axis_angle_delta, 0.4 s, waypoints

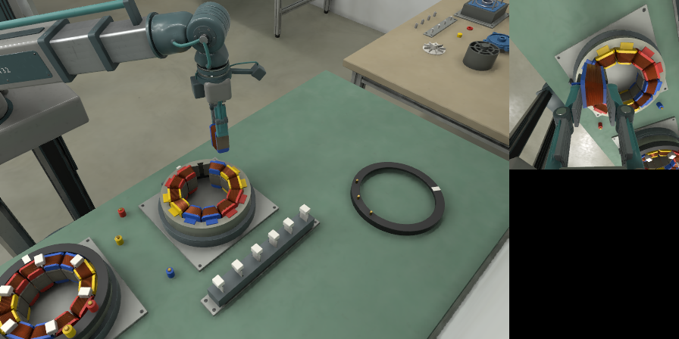R 522 382 208, 0 0 -100, 90 -43 0, 29. Base. Camera 1066 -15 767, -51 47 -73, 69 73 -1

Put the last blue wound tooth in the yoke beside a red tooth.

position: -3.3 -4.5 -4.2; rotation: -0.03 0.11 -0.99 4.5; gripper: 0.0
base: 0.0 0.0 0.0
